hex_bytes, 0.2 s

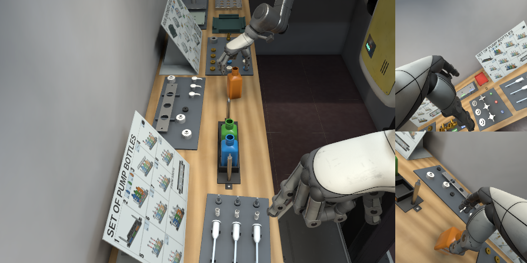R 122 750 1108, -1 100 0, -99 -1 -15, 81, tips 11 2 134, 26 99 136, 7 99 135, -11 44 71. L 146 371 226, 0 100 0, 100 0 -4, 74, tips 9 10 133, 16 -112 134, 6 -47 80, -11 -44 72. Base. Camera 1760, -3 70 71, 100 4 0

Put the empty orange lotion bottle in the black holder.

6D279B7F280E8147BD3748008008008008008008008008008008008008058027FE8008008004A7800800800800800800800800800800800800800800800
